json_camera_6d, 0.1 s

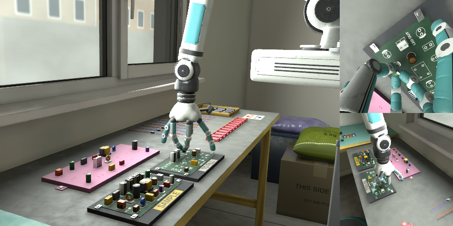R 48 110 1150, -3 98 19, -42 15 -89, 8, tips 0 -12 146, 90 -29 145, 7 9 146, -7 9 146, -89 -29 145. Camera 348, 3 -98 -18
{"arm": {"position": [0.048, 0.110, 1.150], "rotation": [0.907, 0.106, -0.407, -0.419, 0.155, -0.895], "gripper": 0.008, "thumb": [0.000, -0.012, 0.146], "index": [0.090, -0.029, 0.145], "middle": [0.007, 0.009, 0.146], "ring": [-0.007, 0.009, 0.146], "little": [-0.089, -0.029, 0.145]}}

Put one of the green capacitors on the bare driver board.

{"arm": {"position": [0.048, 0.113, 1.151], "rotation": [0.908, 0.106, -0.406, -0.419, 0.155, -0.895], "gripper": 0.000, "thumb": [0.000, 0.000, 0.139], "index": [0.089, -0.029, 0.145], "middle": [0.001, 0.001, 0.141], "ring": [-0.001, 0.000, 0.139], "little": [-0.089, -0.028, 0.145]}}
